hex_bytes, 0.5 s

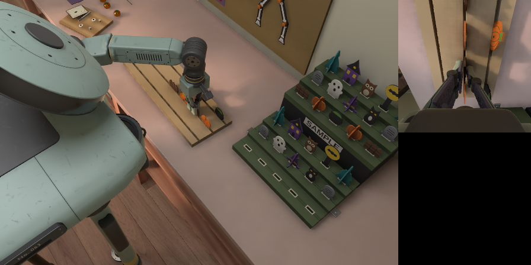R -10 949 755, 0 100 0, 82 0 58, 8. Base. Camera 1800, 0 83 56, 100 -1 0

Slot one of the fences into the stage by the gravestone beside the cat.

8037FE804800800800FEE800800800
